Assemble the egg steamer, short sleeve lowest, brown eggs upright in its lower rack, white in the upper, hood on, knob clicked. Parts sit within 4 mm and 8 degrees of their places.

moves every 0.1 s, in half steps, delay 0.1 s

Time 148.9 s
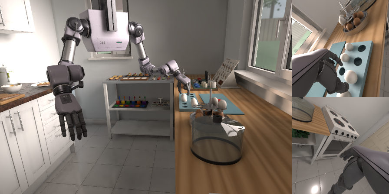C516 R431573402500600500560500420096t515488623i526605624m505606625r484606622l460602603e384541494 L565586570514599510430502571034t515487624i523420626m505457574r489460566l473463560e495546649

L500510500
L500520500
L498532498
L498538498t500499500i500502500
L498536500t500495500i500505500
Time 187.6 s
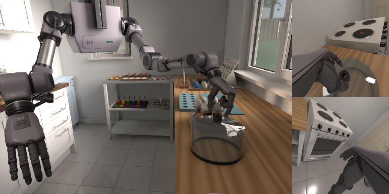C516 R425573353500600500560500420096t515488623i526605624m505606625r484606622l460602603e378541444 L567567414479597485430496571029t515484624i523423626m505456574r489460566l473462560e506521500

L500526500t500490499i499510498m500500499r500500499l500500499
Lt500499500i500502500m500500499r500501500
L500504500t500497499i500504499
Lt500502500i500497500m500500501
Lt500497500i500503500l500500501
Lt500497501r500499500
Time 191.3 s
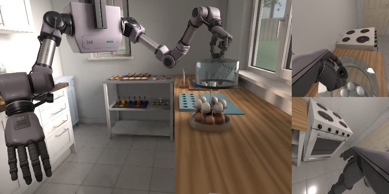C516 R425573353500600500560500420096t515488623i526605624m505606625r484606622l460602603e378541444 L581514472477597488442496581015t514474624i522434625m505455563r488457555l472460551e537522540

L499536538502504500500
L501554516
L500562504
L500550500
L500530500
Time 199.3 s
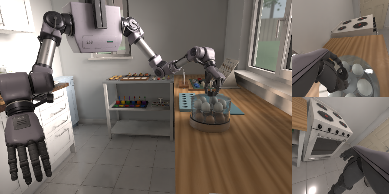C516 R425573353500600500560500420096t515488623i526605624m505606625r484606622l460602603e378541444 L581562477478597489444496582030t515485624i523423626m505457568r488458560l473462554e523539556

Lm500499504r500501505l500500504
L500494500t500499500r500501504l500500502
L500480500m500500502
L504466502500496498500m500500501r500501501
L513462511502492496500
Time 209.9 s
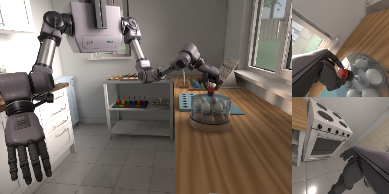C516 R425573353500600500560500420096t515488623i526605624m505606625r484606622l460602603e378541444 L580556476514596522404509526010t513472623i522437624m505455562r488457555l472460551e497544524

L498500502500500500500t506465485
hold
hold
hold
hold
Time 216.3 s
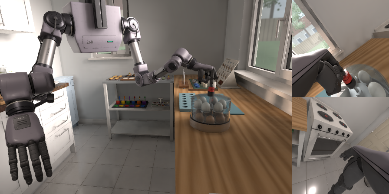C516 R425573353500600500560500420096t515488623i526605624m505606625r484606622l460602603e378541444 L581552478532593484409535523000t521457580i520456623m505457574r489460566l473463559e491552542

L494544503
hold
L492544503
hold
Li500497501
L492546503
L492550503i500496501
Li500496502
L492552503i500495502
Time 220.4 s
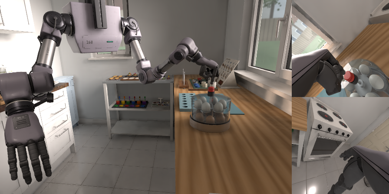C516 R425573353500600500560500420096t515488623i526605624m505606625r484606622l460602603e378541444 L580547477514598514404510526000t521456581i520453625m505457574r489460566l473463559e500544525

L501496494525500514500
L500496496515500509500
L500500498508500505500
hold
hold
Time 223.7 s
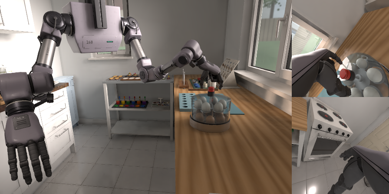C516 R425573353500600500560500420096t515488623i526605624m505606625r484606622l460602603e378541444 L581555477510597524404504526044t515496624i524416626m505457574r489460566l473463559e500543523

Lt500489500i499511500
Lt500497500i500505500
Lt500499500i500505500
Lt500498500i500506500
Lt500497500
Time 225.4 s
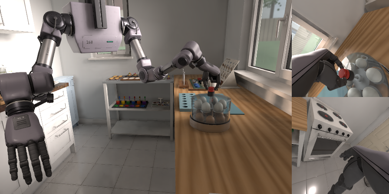C516 R425573353500600500560500420096t515488623i526605624m505606625r484606622l460602603e378541444 L580555477510597524404504526012t514473624i522435625m505457572r489460563l473463557e499543523

Lt503476492i498525490m500500497r500500497l500500498
Lm500500497l500500498
Lm500500497r500500497l500500498
hold
Lm500500497r500499497l500499498
L502496502
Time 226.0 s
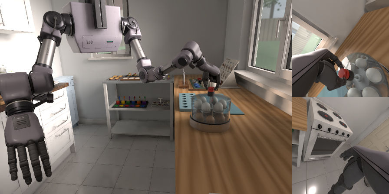C516 R425573353500600500560500420096t515488623i526605624m505606625r484606622l460602603e378541444 L580555477510597524404504526012t514473624i522435625m505457567r489460559l473463554e499543523

Lt504476492m500500497r500499498l500499498
hold
hold
L502494500m500499498r500499499l500499499
hold
L502492500
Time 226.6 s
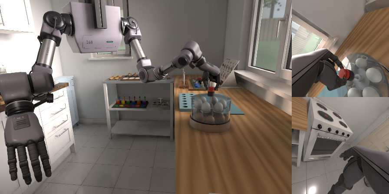C516 R425573353500600500560500420096t515488623i526605624m505606625r484606622l460602603e378541444 L581555477510597524404504526013t514473624i522435625m505456563r488458556l472461551e500543523

hold
L502492500
L502490500
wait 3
L502494500
Lt503481494i498519493r500499500l500499500
L502496500t501493498i499507498r500499500
Lt500501500i500499500r500501500l500501500
Lr500501500l500501500
Li500499500
L500500500t500500499i500499500
Lt500502500i500497500
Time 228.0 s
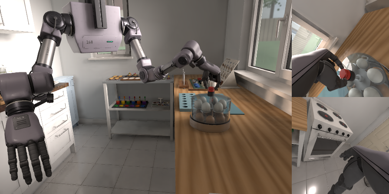C516 R425573353500600500560500420096t515488623i526605624m505606625r484606622l460602603e378541444 L581554477510597524404504526017t514476624i522433626m505456562r488458556l472461551e500543523

Lt500506500i500494500m500501503r500501503l500501502
L500500500t501507500i501493500m500501507r500501505l500501504
Lt500504500m500501509r500501505l500501506
Lt500501500r500501506l500501505
Lm500500505r500501505l500500504
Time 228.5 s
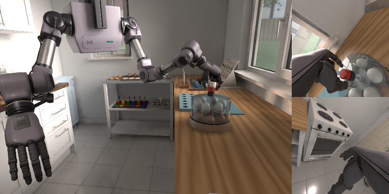C516 R425573353500600500560500420096t515488623i526605624m505606625r484606622l460602603e378541444 L581554477510597524404504526026t515482624i523426626m505457571r489460562l473462557e500543523

L500498500t500501500i500498500l500500502
L498486502t500504500i500495500r500500502
L496468504t500508500i501492500l500500501
L485452511t500510500i501490500
L470444522t500511500i501489500
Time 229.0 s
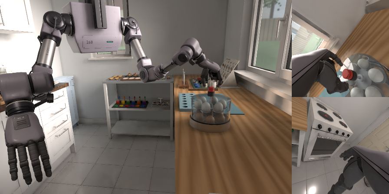C516 R425573353500600500560500420096t515488623i526605624m505606625r484606622l460602603e378541444 L580548478510597524404504526037t515489624i524418626m505457574r489460566l473462559e500542521

L451446538t500511500i501489500
L440452545t500511500i501490500
L448464540t500511500i501490500
L466478525t501511499i501490499
L483488513t501509499i501492499
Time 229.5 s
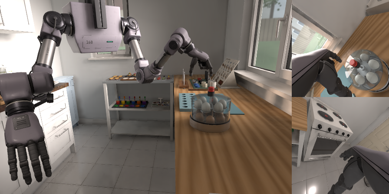C516 R425573353500600500560500420096t515488623i526605624m505606625r484606622l460602603e378541444 L568537487511597523404504526064t515507624i525400626m505457574r489460566l473462560e494544522

hold
L500500502
hold
hold
hold
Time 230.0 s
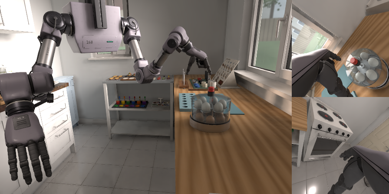C516 R425573353500600500560500420096t515488623i526605624m505606625r484606622l460602603e378541444 L567537488510597524404504526071t515512623i526395625m505457574r489460566l473462560e494544522

hold
hold
hold
hold
hold
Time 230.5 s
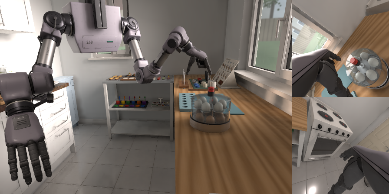C516 R425573353500600500560500420096t515488623i526605624m505606625r484606622l460602603e378541444 L567537488510597524404504526071t515512623i526395625m505457574r489460566l473462560e494544522

hold
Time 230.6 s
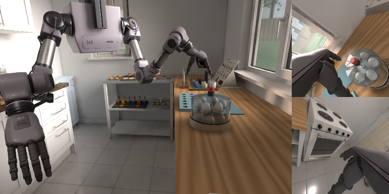C516 R425573353500600500560500420096t515488623i526605624m505606625r484606622l460602603e378541444 L567537488510597524404504526071t515512623i526395625m505457574r489460566l473462560e494544522

hold
hold
hold
hold
hold
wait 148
done
